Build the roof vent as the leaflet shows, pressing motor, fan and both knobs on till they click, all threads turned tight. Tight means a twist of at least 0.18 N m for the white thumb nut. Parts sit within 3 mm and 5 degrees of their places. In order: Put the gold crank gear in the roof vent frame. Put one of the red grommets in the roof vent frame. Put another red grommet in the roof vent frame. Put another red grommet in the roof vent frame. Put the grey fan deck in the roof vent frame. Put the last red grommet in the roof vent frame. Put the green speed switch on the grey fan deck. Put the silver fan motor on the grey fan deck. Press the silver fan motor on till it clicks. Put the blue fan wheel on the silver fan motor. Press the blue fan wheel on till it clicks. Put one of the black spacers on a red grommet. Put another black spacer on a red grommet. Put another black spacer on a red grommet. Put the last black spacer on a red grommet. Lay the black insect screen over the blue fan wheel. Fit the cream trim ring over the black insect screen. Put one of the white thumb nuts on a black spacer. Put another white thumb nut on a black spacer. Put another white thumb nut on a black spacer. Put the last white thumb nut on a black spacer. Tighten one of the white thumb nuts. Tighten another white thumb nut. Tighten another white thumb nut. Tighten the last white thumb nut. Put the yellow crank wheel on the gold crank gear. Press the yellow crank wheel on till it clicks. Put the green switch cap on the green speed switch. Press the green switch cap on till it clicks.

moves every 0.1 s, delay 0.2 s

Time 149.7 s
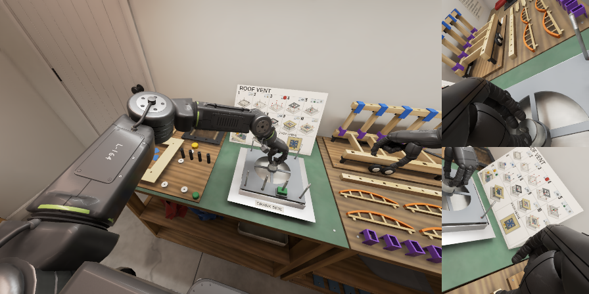C543 R617579323499600499465500594024t513514605i513565606m505537562r492533556l482532550e626547229 L550607346500600497401499488013t513474604i520447605m505448605r492466555l482468550e458546323

Lt502480492i498510496m499510496r500500498l500499499
Lt500496499i500503500m500501500r499500500l500499500
Lt501487496i499507498m500505498r500500499l500500499
Lt499510504i501495502m501494503r500500501l500500501
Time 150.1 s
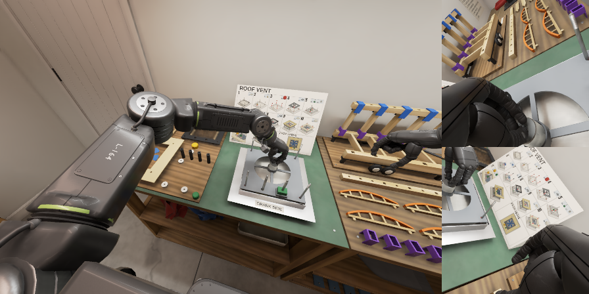C543 R617579323499600499465500594024t513514605i513565606m505537562r492533556l482532550e626547229 L550607346500600497401499488000t514462601i519455603m505455603r492466554l482467549e458546323

Lt499510503i501494501m501494502
Lt499513504i501492502m500493503
Lt500505501i501496501
Lt500501500i500500501m499500500
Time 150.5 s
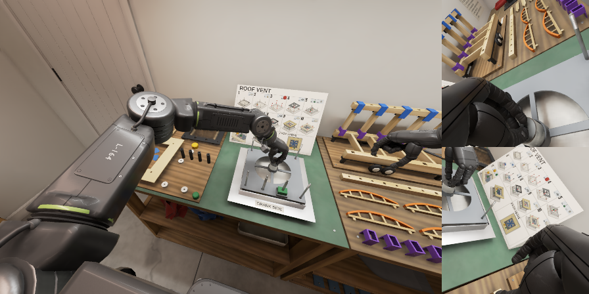C543 R617579323499600499465500594024t513514605i513565606m505537562r492533556l482532550e626547229 L550607346500600497401499488007t513470604i520451605m506450605r492466555l482467550e458546323

Lt500498500i500501500
Lt500499500m500502499
L499501499
L499503499
L499505499
L498506499
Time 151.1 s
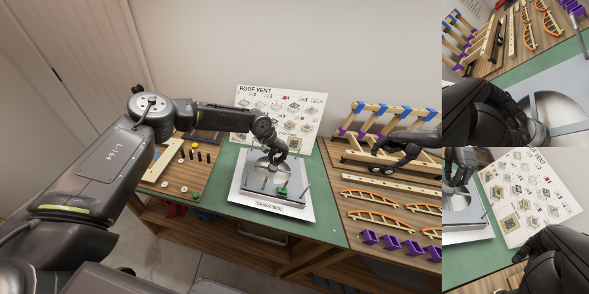C543 R617579323499600499465500594024t513514605i513565606m505537562r492533556l482532550e626547229 L550608346500600497401499488009t513472605i520449606m505450605r492466555l482467550e458546323

L498507499
L498509499
L498511500500500500500i500501500
L498513500t500499500
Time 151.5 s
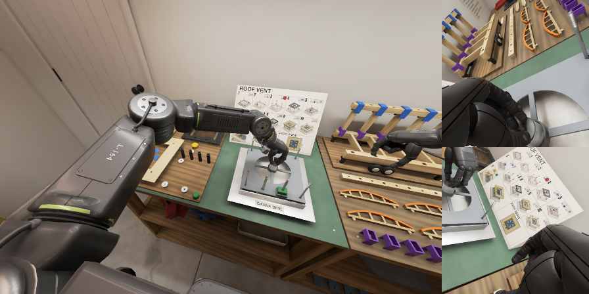C543 R617579323499600500465500594024t513514605i513565606m505537562r492533556l482532550e626547230 L551608346500600498401500488009t513472605i520450605m505450605r492466555l482467550e459547324

L498513500m501499501
hold
hold
L498506499t500502500i500498500m500496501
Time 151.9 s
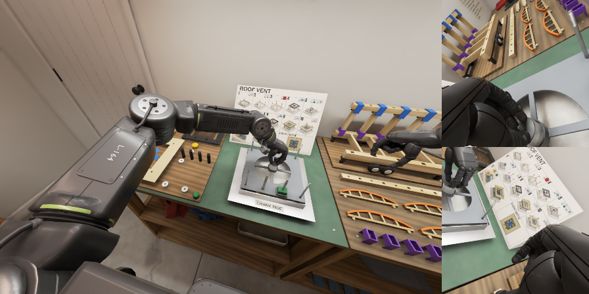C542 R617579324499600500465500594024t513514605i513565606m505537562r492533556l482532550e626547230 L551609347501600498401500487009t513472605i520450605m506450605r492466555l482467550e459547324

L498499499t500506500i499493500m500491501
L496488500t500507500i499492500m500490501
L492476501500498500500t500509500i499492500m500490501e492484499
L474470504500494500500t500503500i500496500m500495500e476476499
L454472507500489500500i501501500m500501500e460472498
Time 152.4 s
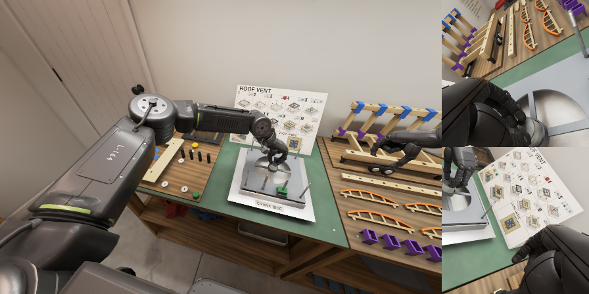C543 R617579324499600499465500594024t513514605i513565606m505537562r492533556l482532550e625547229 L550607346500600497401500488021t513477605i519444605m506443606r492466555l482467550e457545323

L433483512500485500500t500499500m500503500e443475496
L421495515500482500500t500499500m500503500e434480492
L415502517500481500500t500499500e432485488
L413506517500480500500e433490484
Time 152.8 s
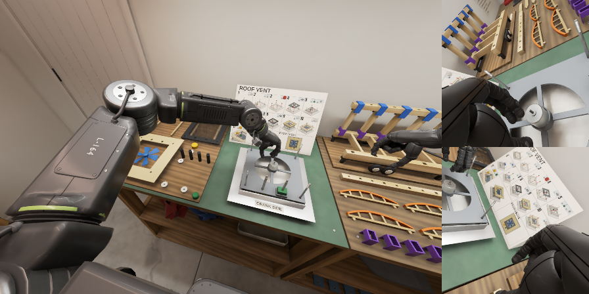C543 R617579323499600500465500594024t513514605i513565606m505537562r492533556l482532550e625547229 L539600348500600498402500479024t513479604i520443605m506442606r492466555l482467550e447539323

L413507517500480501500e434494480
L413507516500480501500
L412508516500480501500e435513475
L411508517500480501500e438517472
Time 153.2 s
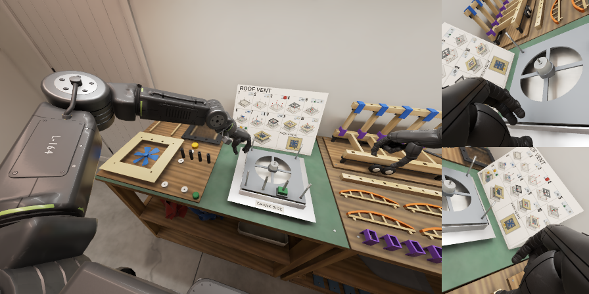C543 R617579323499600499465500594024t513514605i513565606m505537562r492533556l482532550e626547229 L511601354501600499410500457022t513478604i520444605m506443605r492466555l482467550e421534316

L411508517500480501500e439524468
L411508518500479501500e444524465
L412508517500479501500e451522464
L412508517500479501500e457520464
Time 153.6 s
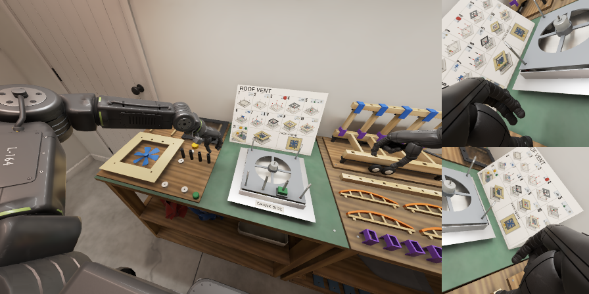C543 R617579323499600499465500594024t513514605i513565606m505537562r492533556l482532550e626547229 L487603359501600499420500441021t513478604i520444605m506443605r492466555l482467550e406538309

L412508517501480501500e463517464
L411508518500480501500e469516467
L412508518500480501500e473518468
L412508518500479501500
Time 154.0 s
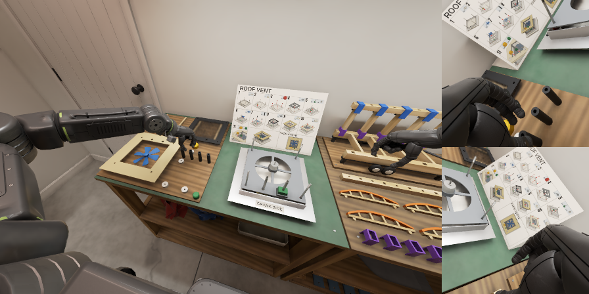C543 R617579323499600499465500594024t513514605i513565606m505537562r492533556l482532550e626547229 L457606366501600499437500423021t513478604i520444605m506443605r492466555l482467550e389546295

L412508517501479501500
L413507517501479501500
L416508516501480501500
L424509515500482501500
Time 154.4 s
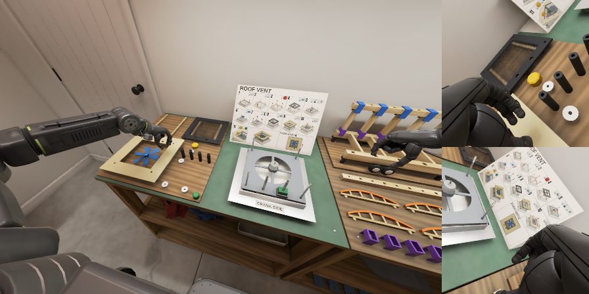C543 R617579323499600499465500594024t513514605i513565606m505537562r492533556l482532550e626547229 L434608371501600499453500412021t513478604i520444605m506443605r492466555l482467550e383550288

L443515511500487501500
L464520506500492501500
L482517503
L492510501501498501500
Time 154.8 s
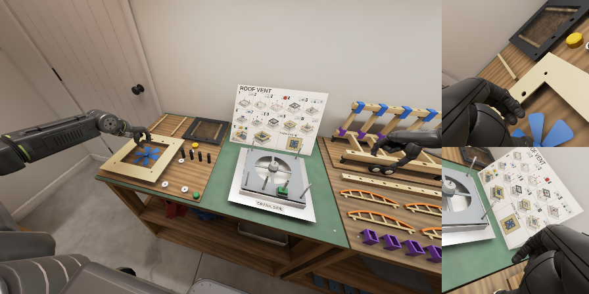C543 R617579323500600499465500594024t513514605i513565606m505537562r492533556l482532550e626547229 L410611376501600500470500404021t513478604i520444605m506443605r492466555l482467550e381553284

hold
hold
hold
hold
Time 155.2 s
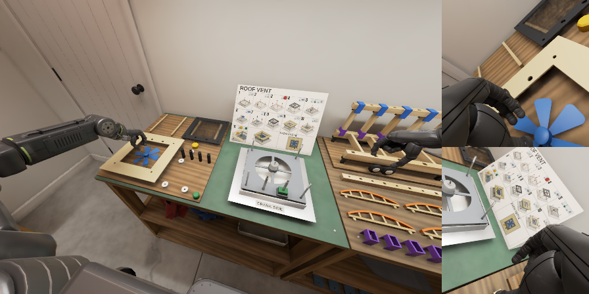C543 R617579323500600499465500594024t513514605i513565606m505537562r492533556l482532550e626547229 L405616377501600500474500403021t513478604i520444605m506443605r492466555l482467550e381554284

hold
L502499499
hold
L502499498
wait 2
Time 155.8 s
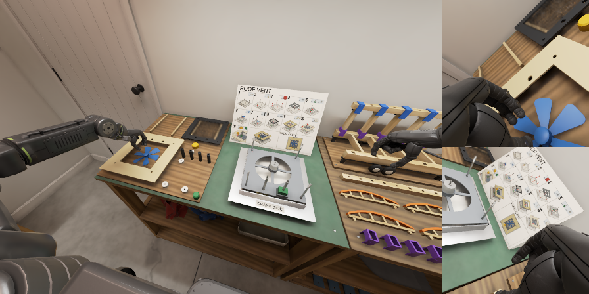C543 R617579323500600499465500594024t513514605i513565606m505537562r492533556l482532550e626547229 L405616377500600500474500403021t513478604i520444605m506443605r492466555l482467550e381554284

hold
L501506500t500503500i500497500m500497500
L501514501t500505500i500495500m500495500
L501523501t500505500
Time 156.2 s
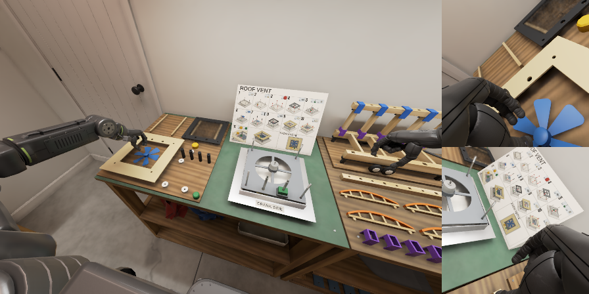C543 R617579323500600499465500594024t513514605i513565606m505537562r492533556l482532550e626547229 L406616377500600500474501403022t513478604i520443605m506443605r492466555l482467550e381554284

L501528501
L500527501500500501500
L500523500
L500515499
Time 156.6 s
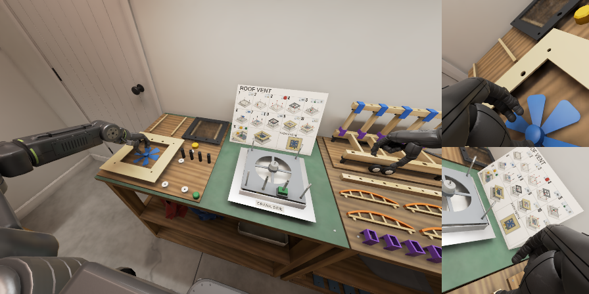C543 R617579323500600499465500594024t513514605i513565606m505537562r492533556l482532550e626547229 L406623377500600500474500403031t512483604i520439605m506439605r492466555l482467550e382554286

L500508499500500500500
hold
L500500499
hold
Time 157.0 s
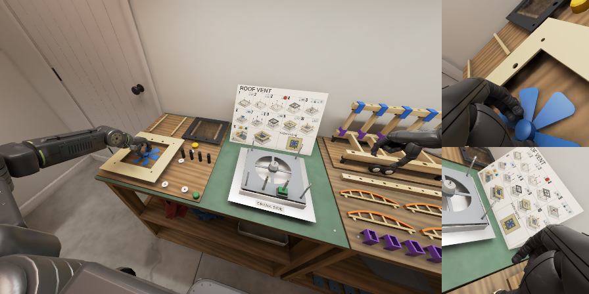C543 R617579323500600499465500594024t513514605i513565606m505537562r492533556l482532550e626547229 L406628378500600500474500403032t512483604i520439605m506438605r492466555l482467550e383556288

hold
Lt500495500i500505500m500506500
L500500499
Lt500495500i500505500m500506500
L500501499t500496500i500505500m500506500
L500501499t500496500i500505500m500506500
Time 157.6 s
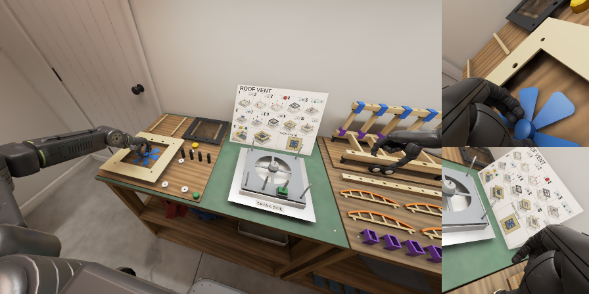C543 R617579323500600499465500594024t513514605i513565606m505537562r492533556l482532550e626547229 L406628378500600500474500403025t512480604i520442605m506443606r492466555l482467550e383556288

L500501499t500501500i500505500m500501500
Lt500496499i499501500m500502499
Lt501490498i499503499m499504498r500500498l500500498
Lt502485496i499504498m499506497
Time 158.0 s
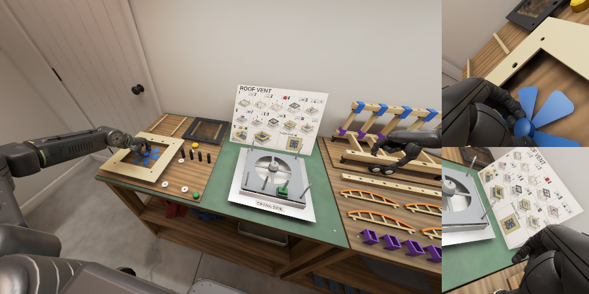C543 R617579323500600499465500594024t513514605i513565606m505537562r492533556l482532550e626547229 L406628378500600500474500403019t512478605i520446606m506447606r492466555l482467550e383556288

Li499505498r500500497l501500498
L500500499500501500500t501486496i499507498m500507498l501499498
L500499499i499508498r500500498
L500492499r500500498l500500498
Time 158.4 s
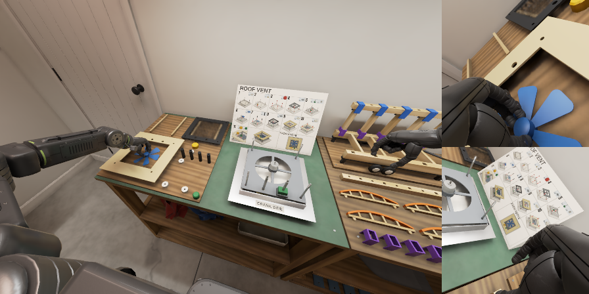C543 R617579323500600499465500594024t513514605i513565606m505537562r492533556l482532550e626547229 L406628378500600500474500403017t513476604i520446605m505448605r492466553l482467548e383556288

L500482499500501500500
L505466498r500500498l500500498
L512453496
L531451491500501500500r500500498l500500498
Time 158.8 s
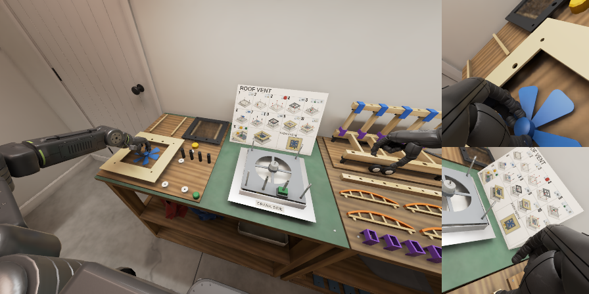C543 R617579323500600499465500594024t513514605i513565606m505537562r492533556l482532550e626547229 L406626377500600500473500404016t512476604i520446605m505448606r492466551l482466546e383555287

L551457487e501489499
L569469484500502500500e505489508
L579480482r500499499l500499499e510489516
L583487481500502500500e515489523
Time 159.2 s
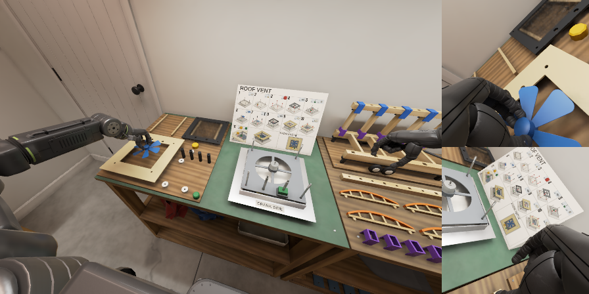C543 R617579323500600499465500594024t513514605i513565606m505537562r492533556l482532550e626547229 L416612375500600500472500404016t512476604i520446605m505448606r492467549l482466544e382552286

L584490480500502499500e519488527
L584490480500502499500
L584491480500502499500r499499499
L584491480500502499500
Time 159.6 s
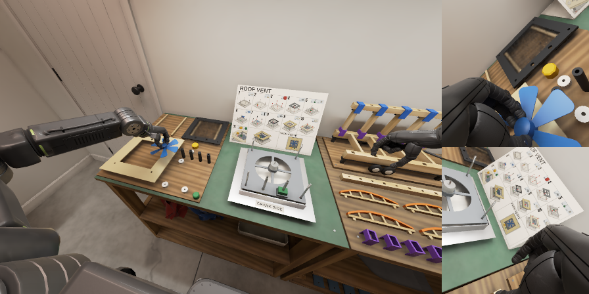C543 R617579323500600499465500594024t513514605i513565606m505537562r492533556l482532550e626547229 L438608371499600500470500405016t512476604i520446605m505448606r492466548l482465543e385550290

L584491480500502499500e543486541
L584491480500503499500e549484541
L584491480
L584491480500503500500
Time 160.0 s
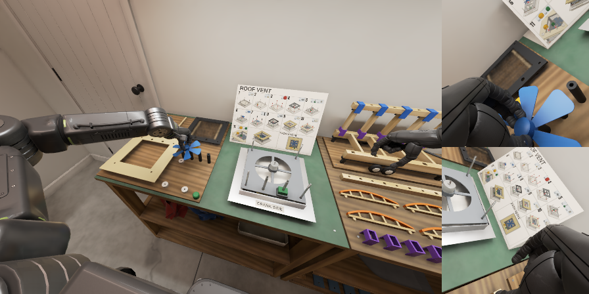C543 R617579323500600499465500594024t513514605i513565606m505537562r492533556l482532550e626547229 L468605364500600500468500405016t512476604i520446605m505448606r491465547l482465543e398544305

L584491480
L584491480500502499500e567490531
L584491480500502499500e571489526
L584491479500502499500e575491521
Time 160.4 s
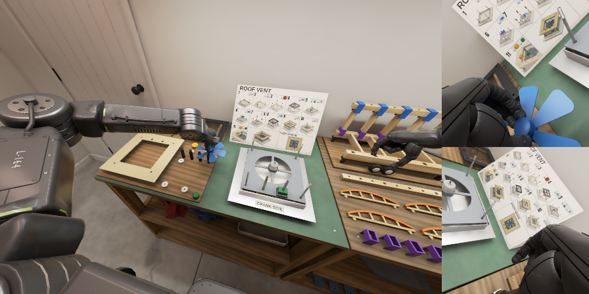C543 R617579323500600499465500594024t513514605i513565606m505537562r492533556l482532550e626547229 L491603359499600500466500406016t512476604i520446605m505448606r491465547l482465543e412541314

L583491479e578495516
L583491479500502499500e578497510
L582491480501503499500e578499504
L579492481e575500498
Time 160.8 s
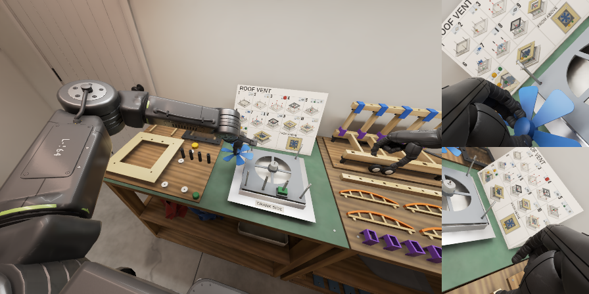C543 R617579323500600499465500594024t513514605i513565606m505537562r492533556l482532550e626547229 L520600353499600500464499407016t512476604i520446605m505448606r491465547l482465543e441538322

L572495482
L553504486500502499500
L532513491
L514514496
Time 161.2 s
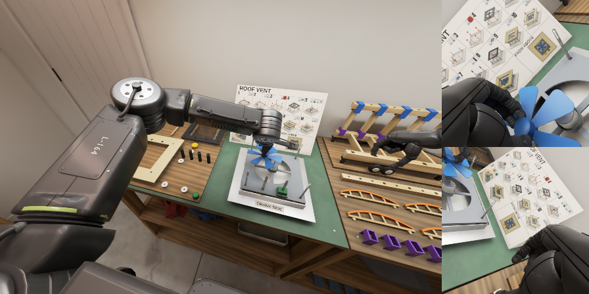C543 R617579323499600499465500594024t513514605i513565606m505537562r492533556l482532550e625547229 L544598347500600500462500408016t512476604i520446605m505448606r491465547l482465543e462539321

hold
hold
hold
hold
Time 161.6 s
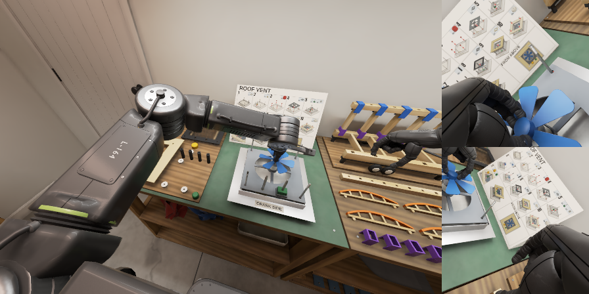C543 R617579323499600499465500594024t513514605i513565606m505537562r492533556l482532550e625547229 L550601345500600500461500408016t512476604i520446605m505448606r491465547l482465543e466541321

hold
hold
L497499500
L496499500
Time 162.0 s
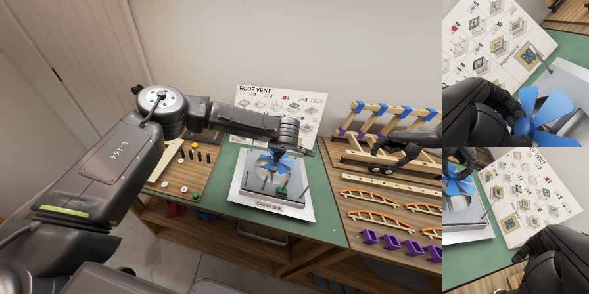C543 R617579323499600499465500594024t513514605i513565606m505537562r492533556l482532550e625547229 L551602345500600500461500408016t512476604i520446605m505448606r491465547l482465543e466541321

hold
hold
hold
hold
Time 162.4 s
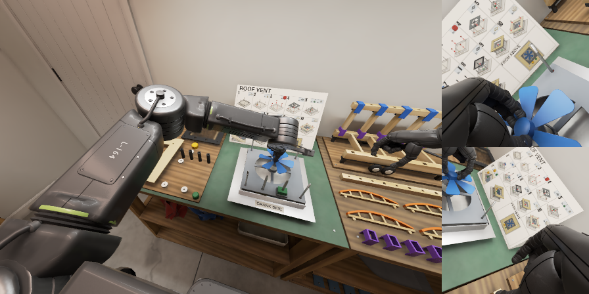C543 R617579323499600499465500594024t513514605i513565606m505537562r492533556l482532550e626547229 L550602346500600500461500408016t512476604i520446605m505448606r491465547l482465543e466541321

L499500500501500501500
L499501500503500501500
L499503500
L499505500
L498506499501500501500
L498507499
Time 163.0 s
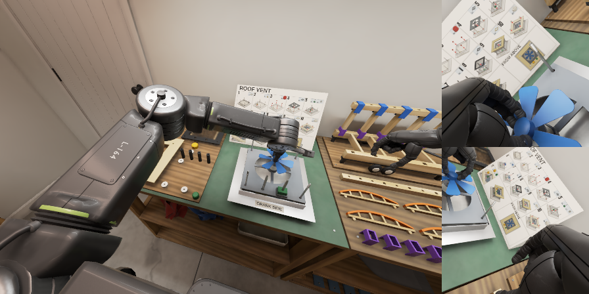C543 R617579323499600499465500594024t513514605i513565606m505537562r492533556l482532550e625547229 L550602346499600502461501408016t512476604i520446605m505448606r491465547l482465543e466541321

L498506499
L499505499
hold
hold
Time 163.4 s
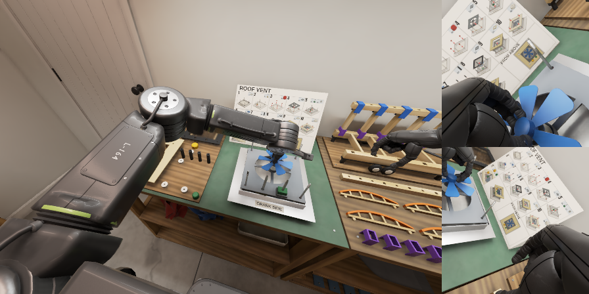C543 R617579323499600499465500594024t513514605i513565606m505537562r492533556l482532550e625547229 L550605346498600503461502408016t512476604i520446605m505448606r491465547l482465543e467543321

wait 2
Lt501493499i499504499m500503499
Lt500501500i500501500m500501500
L498498500i500499500m500499500
L499497500t500501500i500498500m500498500
L499493500t500501500i500497500m500497500
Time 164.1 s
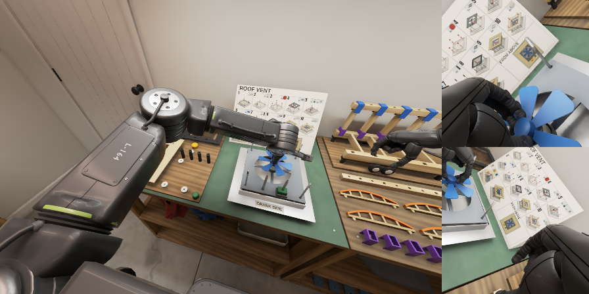C543 R617579323499600499465500594024t513514605i513565606m505537562r492533556l482532550e625547229 L550605346498600503461502408018t512478605i521446606m505448606r491465547l482465543e467543321

L500489501t500502500i500497500m500497500
L501490504t500506500i500494500m500492500r500501503l500500501
L503493509t500505500l500502504
L505497512t500503500m500495499r500501506
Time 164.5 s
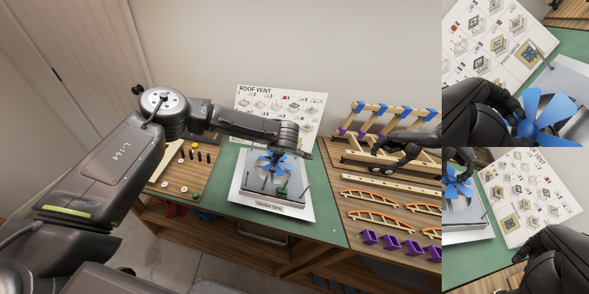C543 R617579323499600499465500594024t513514605i513565606m505537562r492533556l482532550e625547229 L550603346498600503461502408023t512479605i521442606m505444606r491465547l482465543e467542321

L506499513l500501502e509503498
L504501509i499500500l501500501e508502498
L502503505r500500502l501500501
L500505502r500500502
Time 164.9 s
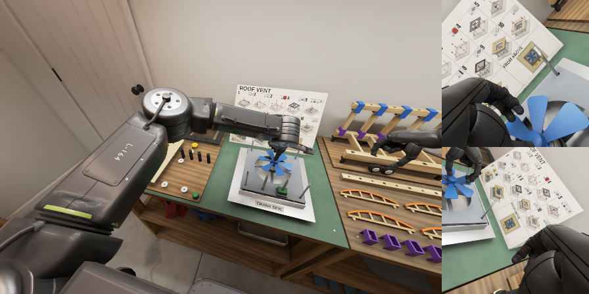C543 R617579323499600499465500594024t513514605i513565606m505537562r492533556l482532550e625547229 L552602350498600502461501408033t512484605i520438606m505438605r491466553l482467547e469543320

L499508501t501498500l500500501
L499510500t501497500l500500501
L499513500l500500501
L499515500t501496500l500500501
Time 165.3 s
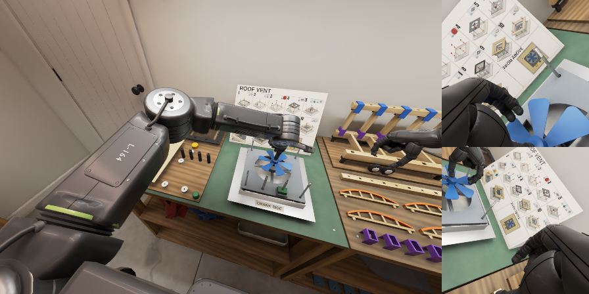C543 R617579324499600500465500594024t513514605i513565606m505537562r492533556l482532550e626547230 L553602352498600502461501408034t512485605i520438606m505438605r491466555l482467548e470543321

R500501501500501500500 L499517501l500500502
L499517501t502496500
hold
hold
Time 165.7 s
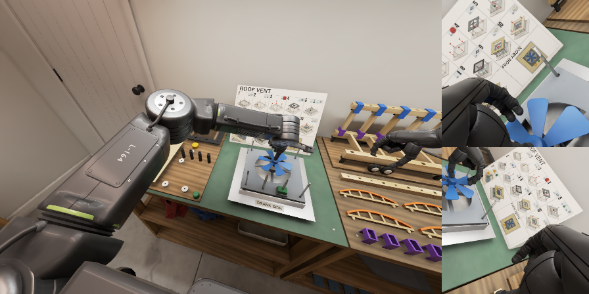C542 R617579324499600500466500594024t513514605i513565606m505537562r492533556l482532550e626547231 L553603352498600501461501408034t511485604i520438606m505438605r491466555l482467550e471544322

Lt503496501
R500500503
Lt504495501
L499514502
L499508502
L498500502
L493493503t504495501
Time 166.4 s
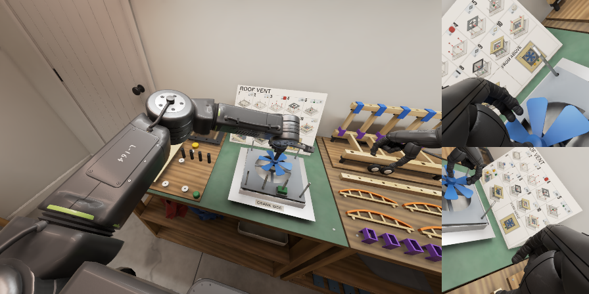C542 R618579324500600500466500594024t513514605i513565606m505537562r492533556l482532550e626547231 L553603352498600501461500408033t511484604i520438606m505438605r491466555l482467550e471544322

L485487504
L466488507502499499500t503494500e468488506
L446492510t499501500e451487507
L430499513t498503499
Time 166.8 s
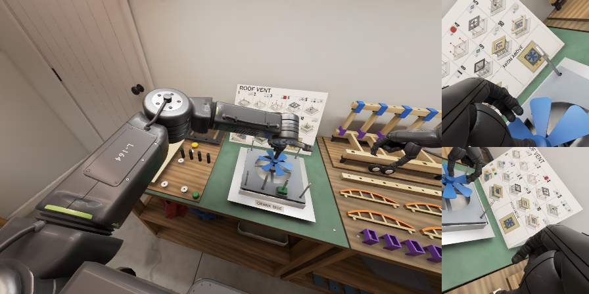C543 R617579324499600499466500594024t513514605i513565606m505537562r492533556l482532550e625547229 L551602352498600501461500408030t515481605i520438606m505438605r491466555l482467550e468542320

L421504517t497504499
L418507518499500500500
L416508519e425503494
L416507518498500500500e428504489
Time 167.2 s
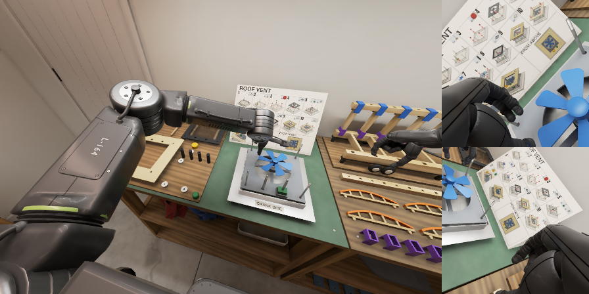C543 R617579323499600500466500594024t513514605i513565606m505537562r492533556l482532550e626547229 L530601357499600503461502408031t513482604i520438606m505438605r491466555l482467550e445540323

L416507518e428504483
L416507518e432507479
L416507518e436508475
L416507518499500500500e439509471
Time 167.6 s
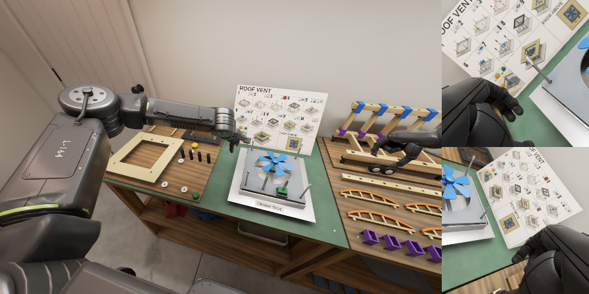C543 R617579323499600500466500594024t513514605i513565606m505537562r492533556l482532550e626547229 L505603362499600502461501408032t513483604i520438606m505438605r491466555l482467550e422541318

L416507518e446510470
L420508517e453509470
L428509516500499500500
L447515511
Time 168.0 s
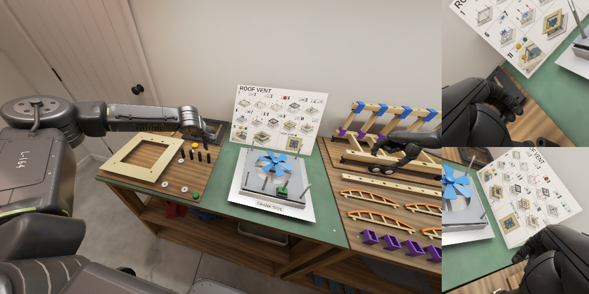C543 R617579323499600500466500594024t513514605i513565606m505537562r492533556l482532550e626547229 L479605368500600501461500408032t513483604i520438606m505438605r491466555l482467550e404544309

L467519507
L485517502500500500500
L494510501
hold
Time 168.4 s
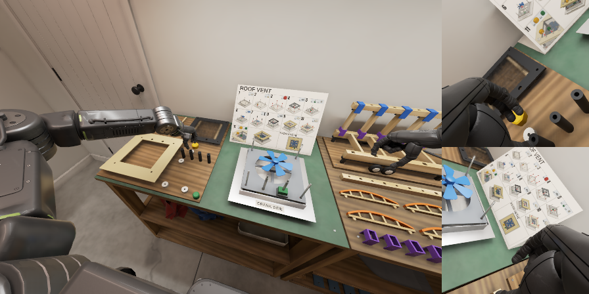C543 R617579323499600500466500594024t513514605i513565606m505537562r492533556l482532550e626547229 L464609372500600501462500408032t513483604i520438606m505438605r491466555l482467550e398546304

hold
R499499498
hold
L500500499
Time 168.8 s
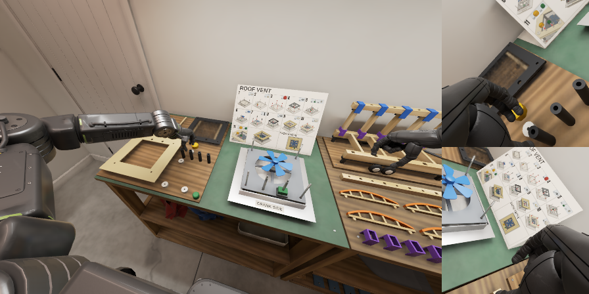C543 R617579323499600500466500594024t513514605i513565606m505537562r492533556l482532550e626547229 L462612373500600501462500408032t513483604i520438606m505438605r491466555l482467550e397548304

hold
L501500499
L501500498
hold
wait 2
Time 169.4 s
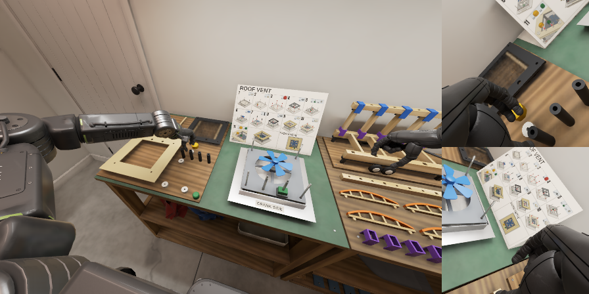C543 R617579323499600500466500594024t513514605i513565606m505537562r492533556l482532550e626547229 L463612372500600501462500408032t513483604i520438606m505438605r491466555l482467550e397548304

L500509500499500500500t500498500i500503500m500502500
L500519502i500502500m500501500
L500526502t500493499i500504499m500503499r500500499l501500499
L500527501t500497500i500502500m500503500r500500501l501500500
L500519500t500497500i500503500m500502500r501500500l501500499
